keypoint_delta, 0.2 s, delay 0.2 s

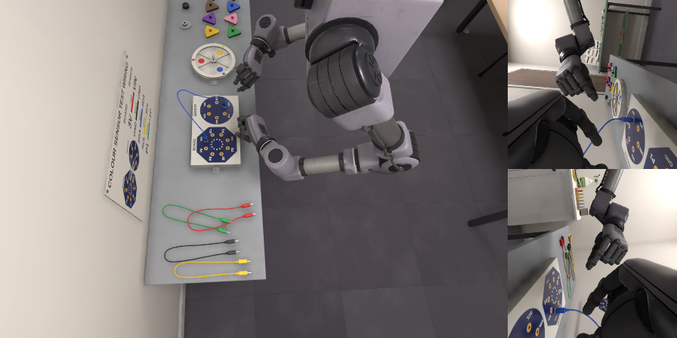R -9 874 684, -70 61 -37, 22 -30 -93, 11, tips 15 28 124, 22 65 126, 5 44 74, -11 40 66, -27 38 60. L -1 875 503, -73 61 30, -14 30 -94, 10, tips 15 -29 124, 22 -65 125, 5 -43 74, -11 -40 66, -27 -38 59. Base. Camera 1812, 5 92 38, 100 -6 0

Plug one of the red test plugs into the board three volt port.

R500500500502499495500502503t500500500i500500500m500500500r500500499l500500500 L500500500500502495501499504t500500500i500500500m500500500r500500500l500500500 B474542542
